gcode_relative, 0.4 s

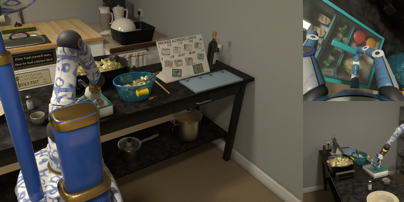R 470 -263 908, 62 -4 -78, -1 -100 4, 66, tips 0 -93 141, 12 12 146, -5 12 145. Base. Camera -855 180 1690, 73 -47 -50, -53 -85 2

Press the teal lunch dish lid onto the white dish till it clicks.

G91 G1 X0.1 Y-0.9 Z7.4 A0.0 B0.0 C0.0 S68.2
M100 (thumb) 0.0 0.7 1.1
M100 (middle) -8.4 1.8 -3.6
